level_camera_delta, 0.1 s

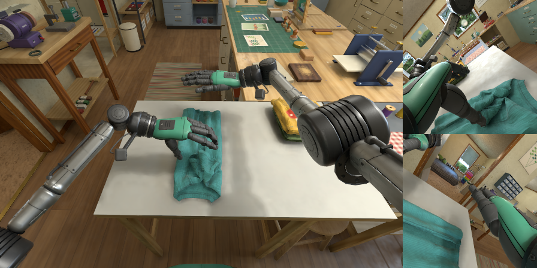R 19 416 537, -50 86 9, -86 -50 11, 30, tips 57 103 74, 27 143 97, 4 153 102, -18 144 97, -40 123 85. L -15 432 318, 51 86 0, -86 51 2, 96, tips 15 13 123, 21 -106 124, 5 -107 126, -13 -107 122, -28 -105 102. Base. Head 0 46. Camera 1389, 0 75 66, 100 0 0

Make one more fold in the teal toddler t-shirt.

R500500500500500500510t519465521i496481517m500484512r501492508l501498503 L500500500t500500500i500500500m500500500r500500500l500500500 B500500500
